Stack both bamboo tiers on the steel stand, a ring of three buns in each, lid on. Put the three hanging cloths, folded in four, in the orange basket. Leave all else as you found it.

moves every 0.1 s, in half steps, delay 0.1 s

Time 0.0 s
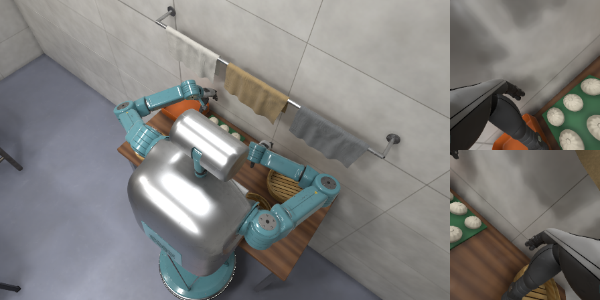C560 R560804415500600500562500579096t515488623i521606624m504606625e605753354 L500804484500600500438500421096t515512623i521394624m504394625e417772443

hold
B497503500
B488510500
B477520500
B467529500
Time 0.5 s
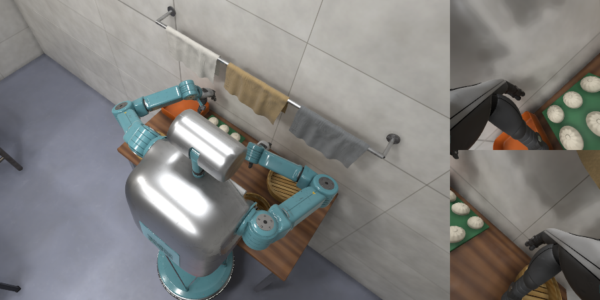C560 R554805414499600500562500579096t515488623i521606624m504606625e599753353 L494804483500600500438500421096t515512623i521394624m504394625e410772442

B460534500
B458536500
B459535500
B464531500
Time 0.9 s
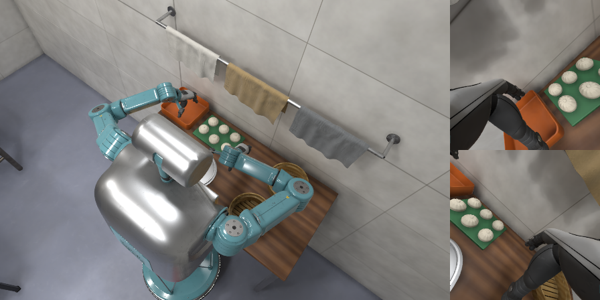C560 R527804409500600500562500579096t515488623i521606624m504606625e575753348 L467804478500600500438500421096t515512623i521394624m504394625e387772438

B472525501
B482516501
hold
hold
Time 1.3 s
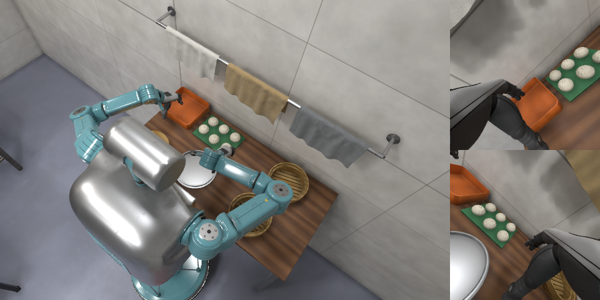C560 R518804407500600500562500579096t515488623i521606624m504606625e563753346 L458804476500600500438500421096t515512623i521394624m504394625e375772435

hold
hold
hold
hold
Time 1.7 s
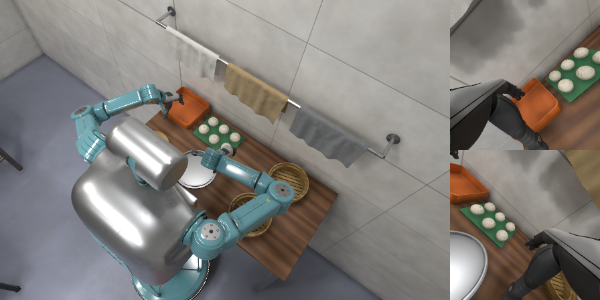C560 R518804407500600500562500579096t515488623i521606624m504606625e564753347 L459804477500600500438500421096t515512623i521394624m504394625e376772435

hold
R517502489
R533504478t500506502i500496501m500498500
R550508465t500502501i500498501
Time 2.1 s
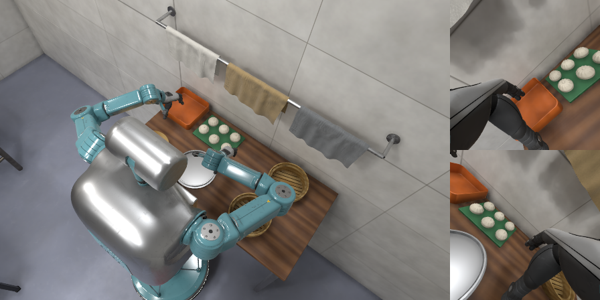C560 R522805405500600500562500579096t515489623i521605625m504606625e567753343 L459804477500600500438500421096t515512623i521394624m504394625e375772435

R562510458t500505501i500497501m500497500
R565512456t500517504i500489503m500492501
R562512458t500505500i500494500m500496500
R558512460i500498500m500496500
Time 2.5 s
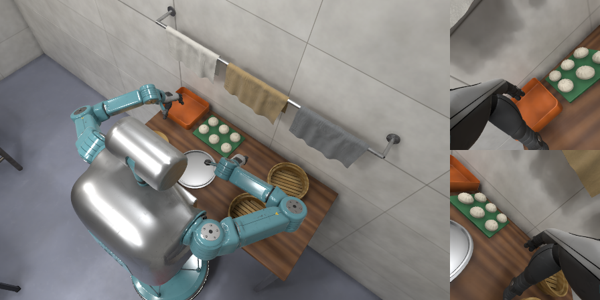C560 R536807395500600500562500579081t515501626i521595627m504599626e574751327 L459804477500600500438500421096t515512623i521394624m504394625e375772435

R556514463t500495498i500502498m500496499
R552516465t500501499i500499499
R548516467t500504500m500495500
R544516471t500505500i500496500m500495500
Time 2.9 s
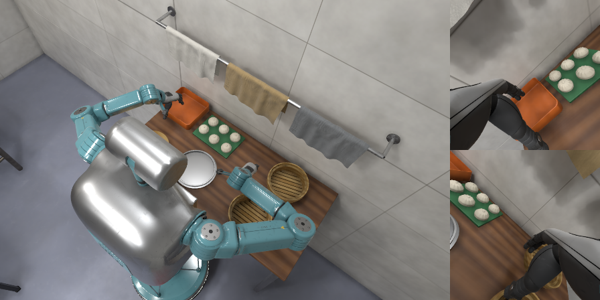C560 R547811388500600500562500579079t515500624i521595625m504595625e577750313 L459804477500600500438500421096t515512623i521394624m504394625e375772435

R542516473t500505500i500495500m500495500
R540516473t500504500i500495500m500495500
R538518474t500504500i500495500m500495500
R537520476t500504500i500495500m500495500
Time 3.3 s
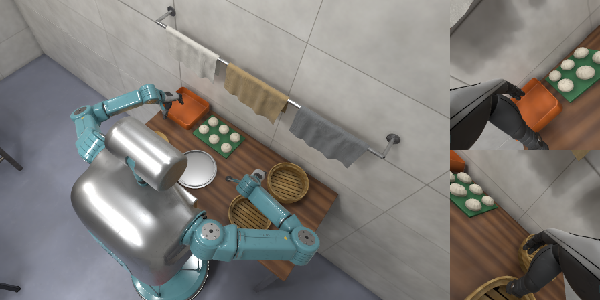C560 R556814382500600500562500579068t515505624i521589625m504588625e578749303 L459804476500600500438500421096t515512623i521394624m504394625e375772435

R535522478t500504500i500495500m500495500
R531522480t500504500i500495500m500495500
R529522482t500504500i500495500m500495500
R525522484t500504500i500495500m500495500
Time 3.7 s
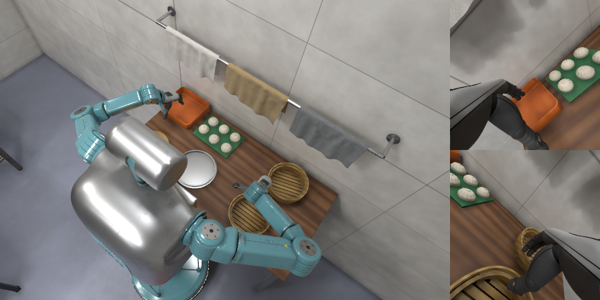C560 R562819378500600500562500579058t515510624i521582625m504582625e577749296 L459804477500600500438500421096t515512623i521394624m504394625e375772435

R521520487t500504500i500495500m500495500
R513516491t500504500i500496500m500496500
R510512493t500504500i500497500
Ri500497500
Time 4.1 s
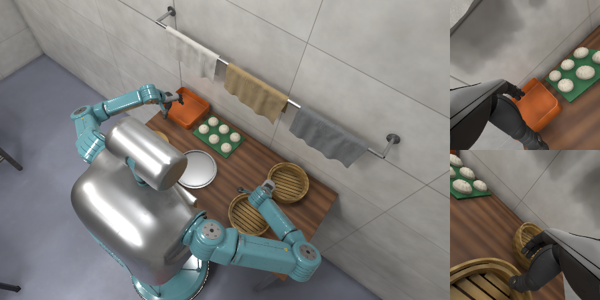C560 R565822376500600500562500579049t515514624i521578625m504578625e577749293 L459804477500600500438500421096t515512623i521394624m504394625e375772435

Rt501512499i500492499m500496499
Rt500501500i501500500m500499500
Rt500499500i500502500
hold
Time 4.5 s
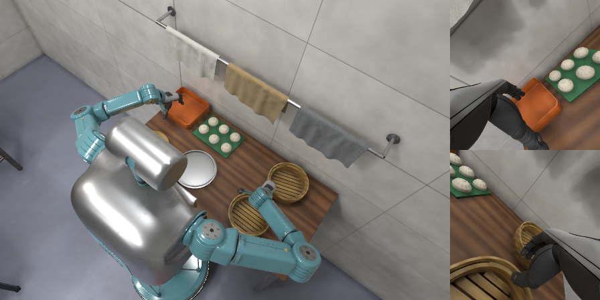C560 R565822376500600500562500579044t515517624i521576625m504576625e577749293 L459804477500600500438500421096t515512623i521394624m504394625e375772435

R500504500t500499500i500501500
R500512500
R500522500t500503500i500499500
R500530500t500511498i500493499m500497499
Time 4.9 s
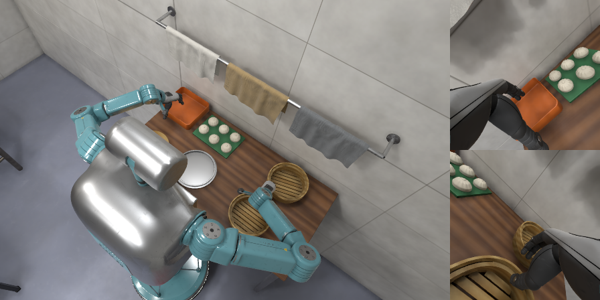C560 R565825376500600500562500579043t515518624i521576625m504576625e577750293 L459804477500600500438500421096t515512623i521394624m504394625e375772435

R498534500t500503500i500496500m500497500
R498532500t500510498i500494499m500496499
R498526500t500498501i500500501m500500501
R500518500t500502500i500498500m500499500
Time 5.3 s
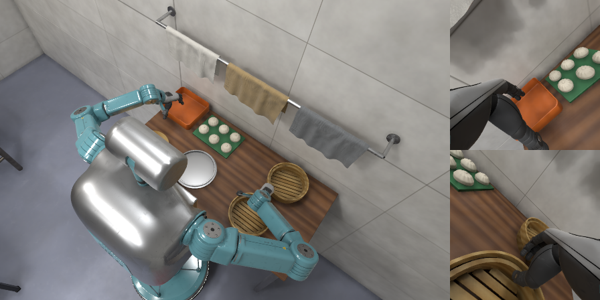C560 R565831376500600500562500579031t515526623i521571625m504573625e576753295 L459804477500600500438500421096t515512623i521394624m504394625e375772435

R502512500t500496501i500502501m500499501
R500506500i500501500
hold
hold
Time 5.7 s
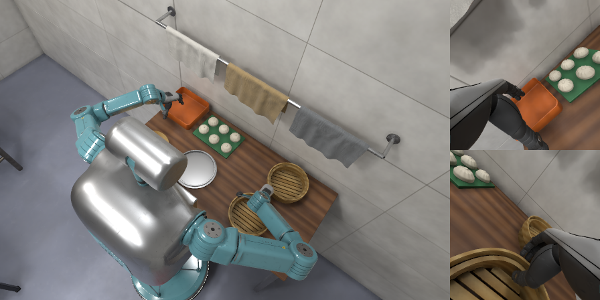C560 R565833376500600500562500579035t515522624i521572625m504572625e576754295 L459804477500600500438500421096t515512623i521394624m504394625e375772435

hold
Rt500504500i500495500m500495500
Rt500508499i500495499m500497499
Rt500501500i500499500m500498500
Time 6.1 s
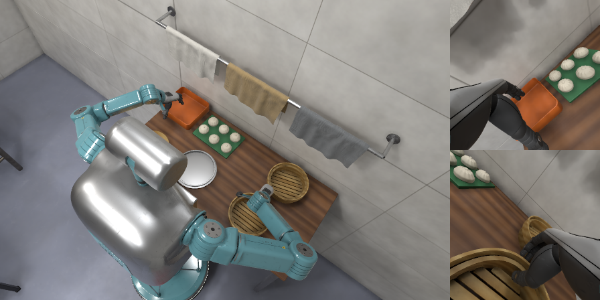C560 R565833376500600500562500579027t515526624i521568625m504569625e576754295 L459804477500600500438500421096t515512623i521394624m504394625e375772435

Rt500504499i500497499m500498499
Rt501514496i499490498m500494498
Rt502526491i499482495m500490497
Rt502524491
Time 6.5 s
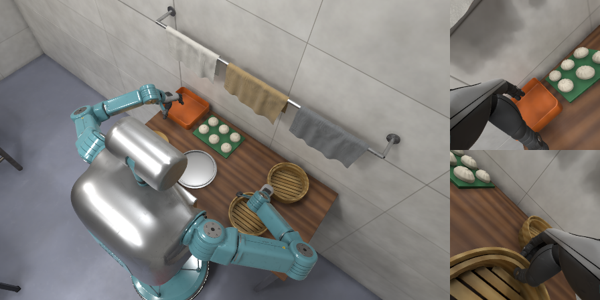C560 R565833376500600500562500579010t516537621i521561624m504562623e576754295 L459804477500600500438500421096t515512623i521394624m504394625e375772435

Rt499490503i501507502m500504502
Rt500496502i500501501m500503502
Rt501510498i500492498m500498500
Rt503527489i499481493m500489496
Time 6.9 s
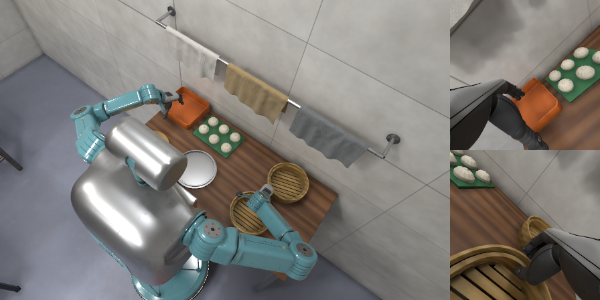C560 R565833376500600500562500579010t516536622i521561624m504563624e576754295 L459804477500600500438500421096t515512623i521394624m504394625e375772435

Rt503523491i499484494m500491497
Rt503526487i499480492m500491497
hold
Rt504528486i499478491m501490496
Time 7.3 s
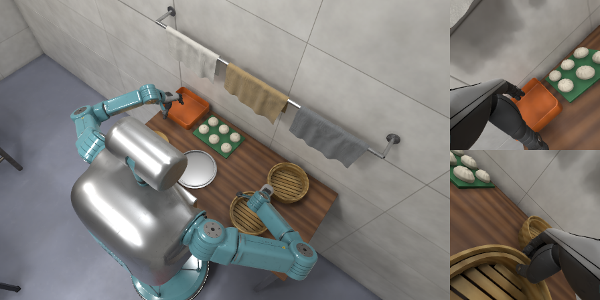C560 R565833376500600500562500579008t515538622i521561624m504561624e576754295 L459804477500600500438500421096t515512623i521394624m504394625e375772435

hold
hold
hold
hold
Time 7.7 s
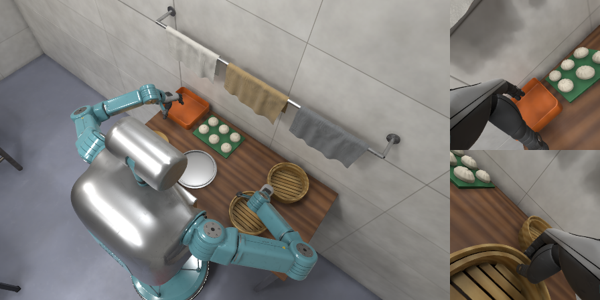C560 R565833376500600500562500579008t514537622i516560624m504560624e576754295 L459804477500600500438500421096t515512623i521394624m504394625e375772435

hold
R500494500
R500490500
R500484500
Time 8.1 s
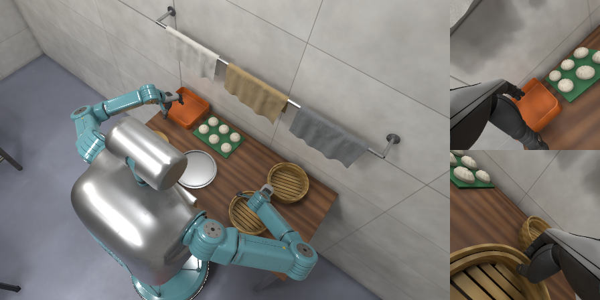C560 R565832376500600500562500579008t514537622i516560624m505560624e576754295 L459804477500600500438500421096t515512623i521394624m504394625e375772435

R500480500
R500476500
R500476500
R500476500
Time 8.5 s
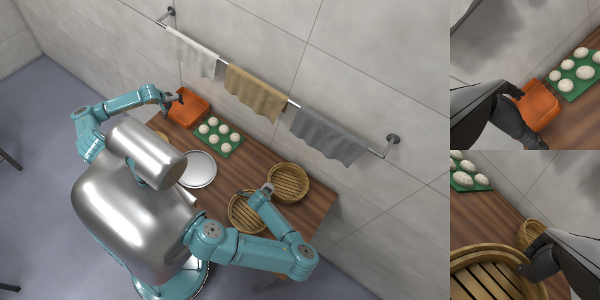C560 R565827376500600500562500579008t516536623i516560624m505559623e577752294 L459804477500600500438500421096t515512623i521394624m504394625e375772435

R500476500t503530485i503478490m500493497
R500478500
R500482500i500479491
R502486500t503531484i492487495m500490496
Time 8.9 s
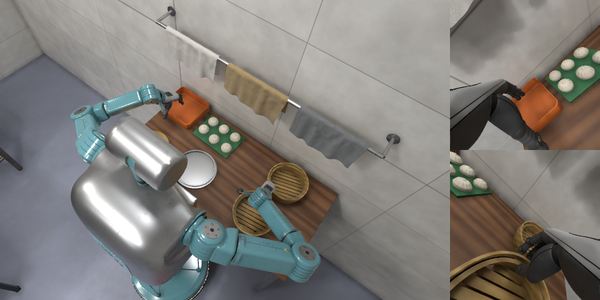C560 R565823376500600500562500579007t512536623i528554623m505562624e577750293 L459804477500600500438500421096t515512623i521394624m504394625e375772435

R500488500t508532484i492491496m500488495
Rt510531484i495487494
Ri497484493
hold
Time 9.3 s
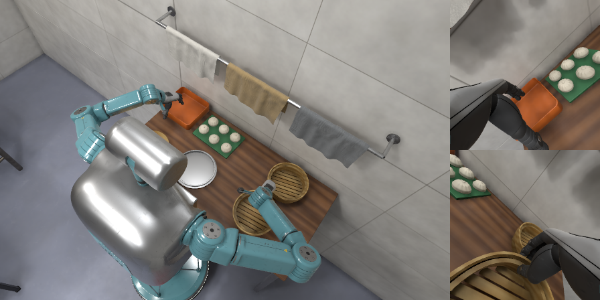C560 R565821376500600500562500579008t513536623i523558624m504560624e577749292 L459804477500600500438500421096t515512623i521394624m504394625e375772435

Ri497482492m501491497
hold
R494498506498500502500
R487498515496500502500e505496524
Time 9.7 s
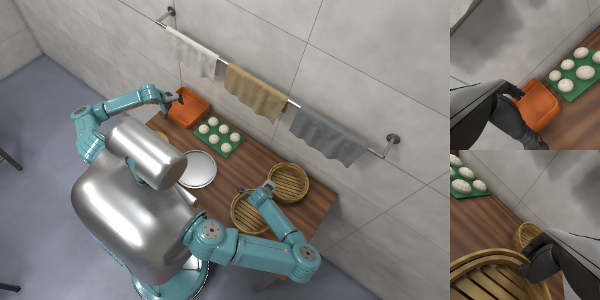C560 R564821377500600500562500579008t513536623i520559624m504560624e577749293 L459804476500600500438500421096t515512623i521394624m504394625e375772435

R478496525494500504500
R468496534494500506500t509531484i500480491
R462494540494500506500
R461494542494500506500
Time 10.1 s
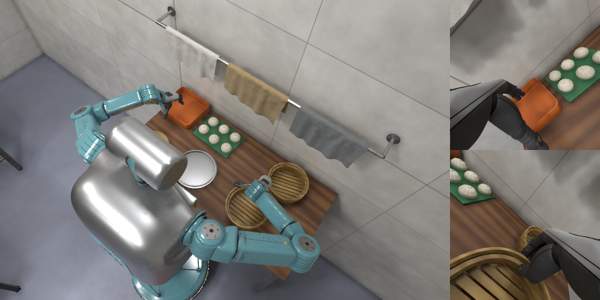C560 R558821383496600497562505579008t514536623i523559624m505560624e578750303 L459804477500600500438500421096t515512623i521394624m504394625e375772435

R458496541493500508500
R460496540493500508500
R460496540494500506500
R460496540494500506500
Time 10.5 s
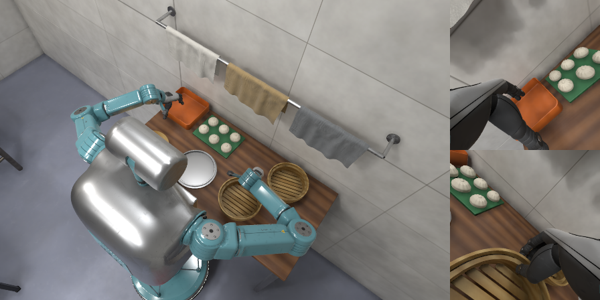C560 R549820392491599492561512578008t514536623i524558624m505560624e577752315 L459804477500600500438500421096t515512623i521394624m504394625e376772435

R458498539494500506500t509532483
R458498541496500504500
R458500539
R456500539
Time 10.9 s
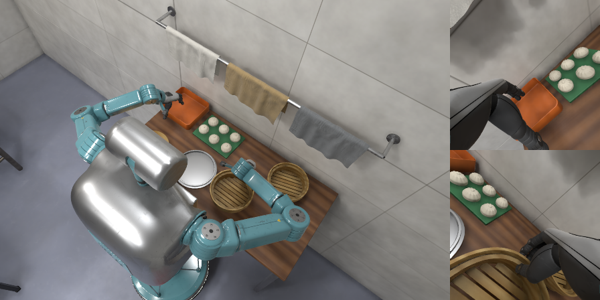C560 R540820400488599489561516578008t515536623i524559624m505560624e573754327 L459804477500600500438500421096t515512623i521394624m504394625e376772435

R458500537
R458500539
R456500539
R456500539
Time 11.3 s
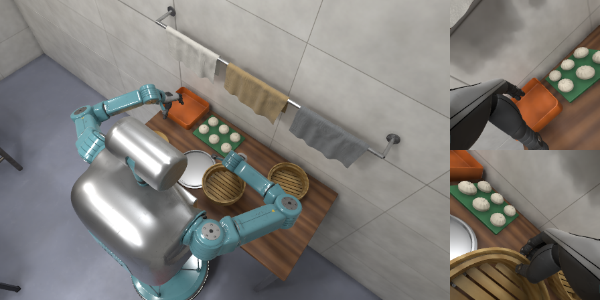C560 R530820409488599489561516578008t515536623i524559624m505559624e568756338 L459804477500600500438500421096t515512623i521394624m504394625e376772435

R458500537
R456500537
R456500537
R456500537t509532483
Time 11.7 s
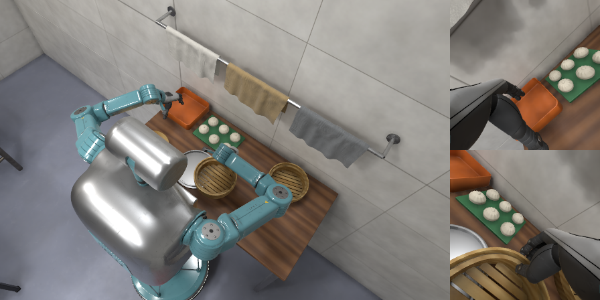C560 R522820416488599489561516578008t515536623i524559624m505559624e562758348 L459804477500600500438500421096t515512623i521394624m504394625e376772435

R458500537
R458500537
R456502537
R456502537
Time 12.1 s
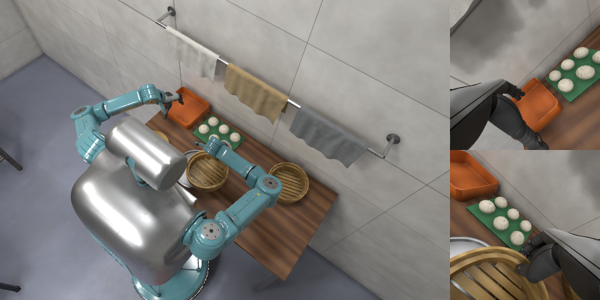C560 R513821424488599489561516578008t516536623i524559624m505559624e554759357 L459804477500600500438500421096t515512623i521394624m504394625e376772435

R458504537
R458508535
R460512533
R462514530t510533483i496480491
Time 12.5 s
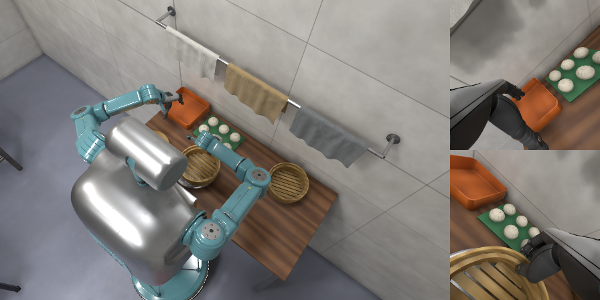C560 R504822432488599489561516578008t516536623i524559624m505559624e544760364 L459804477500600500438500421096t515512623i521394624m504394625e376772435

R470512526
R477510519
R487506513i492479490
hold
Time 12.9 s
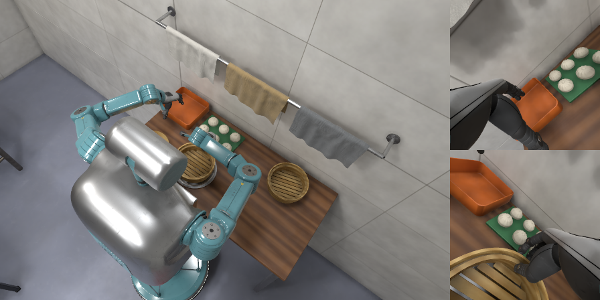C560 R499825436488599489561515578008t518536623i523559625m505558624e538761367 L459804477500600500438500421096t515512623i521394624m504394625e375772435

hold
Ri499479491m500495498
Rt502532483i502480491m500498499
R500498500500500502500t496528485m500497498
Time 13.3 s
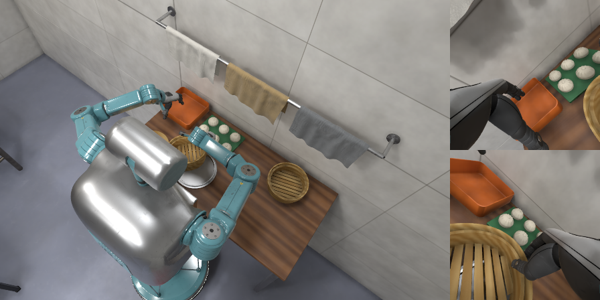C560 R499825436488599489561515578003t529540622i520562625m505553622e537761367 L459804477500600500438500421096t515512623i521394624m504394625e375772435

R500498498502500502500t493526486i501477489
R502496496504500504500i498474488
R504496494508500506500
R506496492510500505500t494527485i499476489
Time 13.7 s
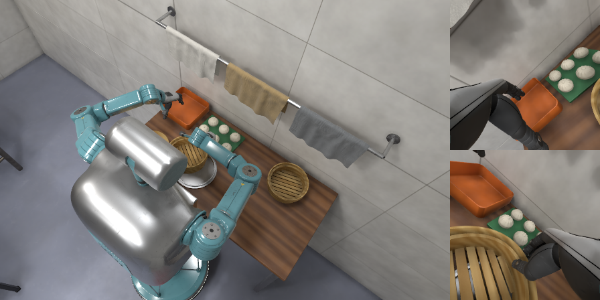C560 R499824436487599493560514578004t526539622i521562625m504554622e540761366 L459804477500600500438500421096t515512623i521394624m504394625e375772435

R505498488510500505500t493527486i499476490
R507498488510500505500
R507498488510500505500t492528486
R507498488510500505500
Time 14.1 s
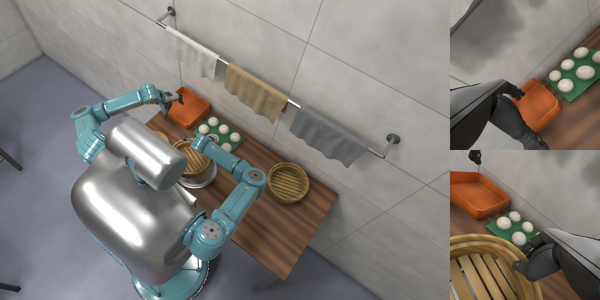C560 R500824433483599502560509579008t518536623i526558625m504559624e545762362 L459804477500600500438500421096t515512623i521394624m504394625e375772435

R509498487510500505500i494480491m500490496
R509498487510500505500
R509500485508500504500t502531484i496482491m501488494
R509500485506500504500
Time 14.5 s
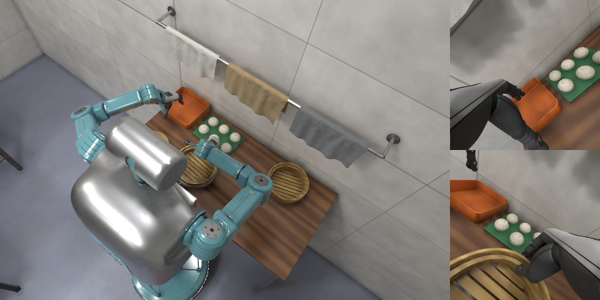C560 R502824431480598509560505580008t514536623i518559624m504559624e550764357 L459804477500600500438500421096t515512623i521394624m504394625e375772435

R509500487
R509502485500500502500
R511504483
R513504481
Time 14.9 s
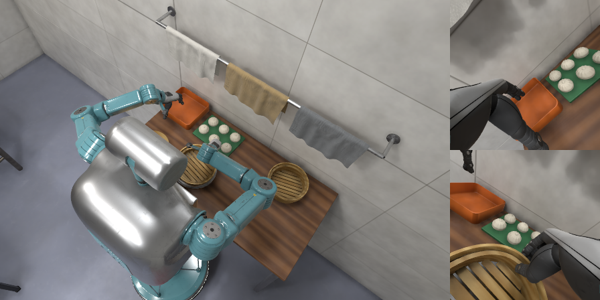C560 R504824428479597511560504580008t517537623i520560624m505559624e553764354 L459804477500600500438500421096t515512623i521394624m504394625e375772435

R515504479
R515506479
R515506481
R513504483t499529485
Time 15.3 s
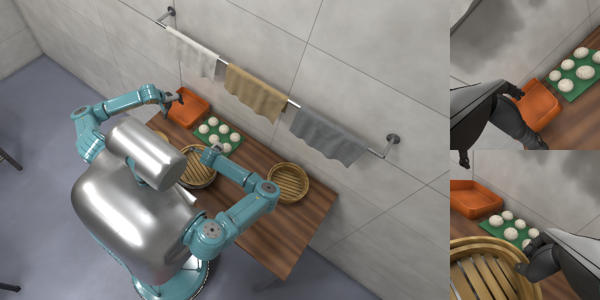C560 R507825425479597511560504580008t519537623i520561625m505558623e556764351 L459804477500600500438500421096t515512623i521394624m504394625e375772435

R511504487
R509504489
hold
Rt496529486i500478491
